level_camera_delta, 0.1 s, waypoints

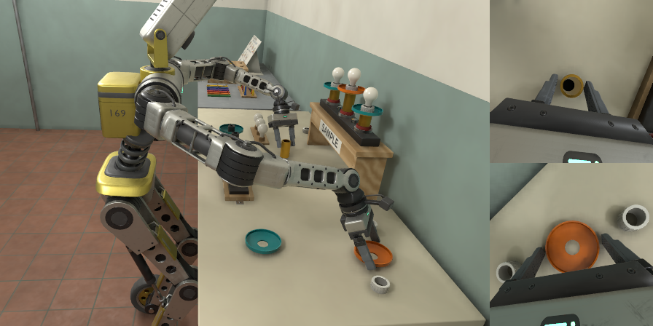R 374 602 774, 47 86 -21, -40 0 -92, 110. L 203 564 1380, 19 86 -48, -93 0 -36, 51. Base. Camera 618, 3 43 90, 100 -7 0

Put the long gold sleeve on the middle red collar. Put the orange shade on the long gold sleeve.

R500499500500499500468 L500499500500500500468 B500500500
